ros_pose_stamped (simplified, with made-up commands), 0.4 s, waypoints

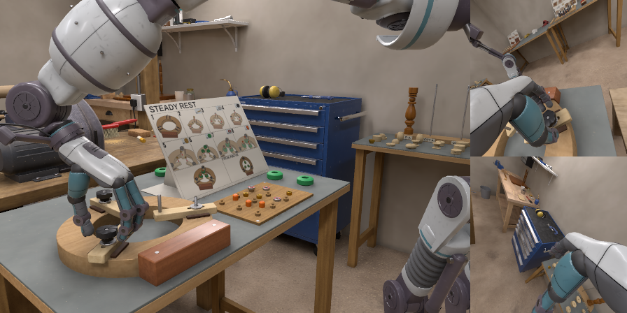R 599 54 573, 0 0 -100, 100 0 0, 119, tips 21 -14 152, 30 130 154, 6 130 155. L -251 868 83, 0 1 -100, 17 99 1, 51, tips 21 -22 153, 34 -93 155, 9 -94 154. Base. Camera -887 663 373, 97 -5 -24, -5 -100 0
right_pose: {position: {x: 0.5987, y: 0.0536, z: 0.5726}, orientation: {x: 0.707, y: 0.707, z: 0.001, w: 0.001}}
right_gripper: {position: 0.1190}
right_thumb: {thumb_x: 0.0213, thumb_y: -0.0136, thumb_z: 0.1519}
right_index: {index_x: 0.0300, index_y: 0.1296, index_z: 0.1536}
right_middle: {middle_x: 0.0057, middle_y: 0.1303, middle_z: 0.1545}
left_pose: {position: {x: -0.2511, y: 0.8684, z: 0.0827}, orientation: {x: 0.086, y: 0.996, z: 0.005, w: 0.001}}
left_gripper: {position: 0.0506}
left_thumb: {thumb_x: 0.0214, thumb_y: -0.0224, thumb_z: 0.1532}
left_index: {index_x: 0.0336, index_y: -0.0931, index_z: 0.1546}
left_middle: {middle_x: 0.0091, middle_y: -0.0937, middle_z: 0.1540}
base: {forward: 0.0000, left: 0.0000, turn_left: 0.000}

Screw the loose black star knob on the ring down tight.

right_pose: {position: {x: 0.5989, y: 0.0534, z: 0.5730}, orientation: {x: 0.707, y: 0.707, z: 0.001, w: 0.001}}
left_pose: {position: {x: -0.2516, y: 0.8677, z: 0.0819}, orientation: {x: -0.341, y: 0.940, z: 0.001, w: 0.004}}
left_thumb: {thumb_x: 0.0214, thumb_y: -0.0223, thumb_z: 0.1532}
left_index: {index_x: 0.0335, index_y: -0.0933, index_z: 0.1546}
left_middle: {middle_x: 0.0091, middle_y: -0.0937, middle_z: 0.1541}
base: {forward: 0.0001, left: 0.0000, turn_left: 0.000}
